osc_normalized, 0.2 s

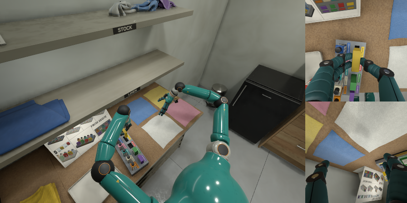R 600 -253 158, 33 41 -85, -79 62 0, 126, tips 0 -75 146, 12 74 147, -12 74 147. L 604 85 146, 14 0 -99, -3 -100 -1, 14, tips 0 15 145, 12 -15 147, -12 -16 146. Base. Camera 114 325 949, 50 -51 -70, -68 -74 5

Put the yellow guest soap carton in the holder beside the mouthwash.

[0.000, 0.000, 0.000, 0.000, 0.000, 0.000, -1.00, 0.000, 0.000, 0.000, 0.000, 0.000, 0.000, 0.000, 0.000, 0.000, 0.002, -0.011, -0.167, 0.000, 0.000, 0.000, 1.00, 0.000, 0.000, 0.000, 0.000, 0.000, 0.000, 0.000, 0.000, 0.000, 0.000, 0.000, 0.000]
